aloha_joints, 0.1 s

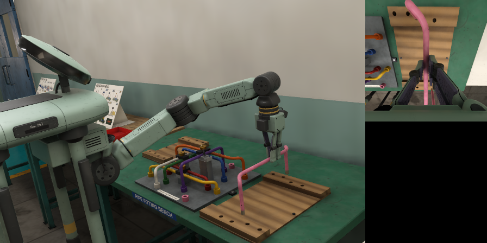R joints 15 114 87 61 70 104 -78, 637 -451 168, 0 0 -100, 0 -100 0, 11. Torso joints 604. Base. Camera -290 -1213 652, 58 77 -27, 77 -62 -13
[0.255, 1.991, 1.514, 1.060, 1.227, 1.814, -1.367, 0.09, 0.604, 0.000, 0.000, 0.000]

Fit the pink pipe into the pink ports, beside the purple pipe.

[0.109, 2.024, 1.454, 1.201, 1.177, 1.831, -1.385, 0.00, 0.604, 0.000, 0.000, 0.000]
